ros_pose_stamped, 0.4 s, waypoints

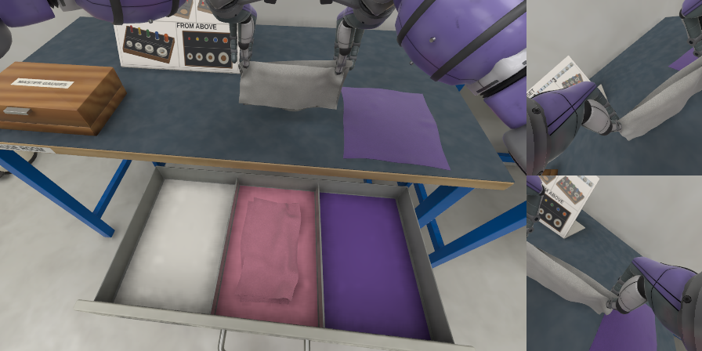R 676 -105 998, 0 0 -100, 100 1 0, 0, tips 15 36 125, 18 51 126, 2 49 126, -12 47 122. L 678 97 997, 0 1 -100, -100 6 0, 0, tips 16 -40 125, 16 -55 126, 4 -53 126, -13 -47 122. Base. Head 6 54. Camera 166 7 1278, 58 6 -81, 10 -99 0
right_pose: {position: {x: 0.6765, y: -0.1052, z: 0.9979}, orientation: {x: 0.703, y: 0.711, z: -0.002, w: 0.001}}
right_gripper: {position: 0.0000}
right_thumb: {thumb_x: 0.0147, thumb_y: 0.0359, thumb_z: 0.1248}
right_index: {index_x: 0.0180, index_y: 0.0515, index_z: 0.1257}
right_middle: {middle_x: 0.0018, middle_y: 0.0486, middle_z: 0.1259}
right_ring: {ring_x: -0.0124, ring_y: 0.0468, ring_z: 0.1219}
left_pose: {position: {x: 0.6783, y: 0.0966, z: 0.9970}, orientation: {x: -0.686, y: 0.728, z: 0.002, w: 0.003}}
left_gripper: {position: 0.0000}
left_thumb: {thumb_x: 0.0155, thumb_y: -0.0405, thumb_z: 0.1246}
left_index: {index_x: 0.0164, index_y: -0.0550, index_z: 0.1257}
left_middle: {middle_x: 0.0041, middle_y: -0.0532, middle_z: 0.1261}
left_ring: {ring_x: -0.0128, ring_y: -0.0473, ring_z: 0.1219}
base: {forward: 0.0000, left: 0.0000, turn_left: 0.000}
head: {pan: 0.101, tilt: 0.949}

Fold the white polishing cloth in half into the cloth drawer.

right_pose: {position: {x: 0.6738, y: -0.1047, z: 1.0057}, orientation: {x: 0.703, y: 0.711, z: -0.003, w: 0.001}}
right_thumb: {thumb_x: 0.0179, thumb_y: 0.0647, thumb_z: 0.1127}
right_index: {index_x: 0.0198, index_y: 0.0347, index_z: 0.1179}
right_middle: {middle_x: 0.0047, middle_y: 0.0390, middle_z: 0.1208}
right_ring: {ring_x: -0.0124, ring_y: 0.0476, ring_z: 0.1219}
left_pose: {position: {x: 0.6763, y: 0.0964, z: 1.0040}, orientation: {x: -0.686, y: 0.728, z: 0.003, w: 0.003}}
left_thumb: {thumb_x: 0.0184, thumb_y: -0.0676, thumb_z: 0.1117}
left_index: {index_x: 0.0197, index_y: -0.0383, index_z: 0.1189}
left_middle: {middle_x: 0.0049, middle_y: -0.0444, middle_z: 0.1216}
left_ring: {ring_x: -0.0128, ring_y: -0.0472, ring_z: 0.1219}
base: {forward: 0.0001, left: 0.0000, turn_left: 0.000}
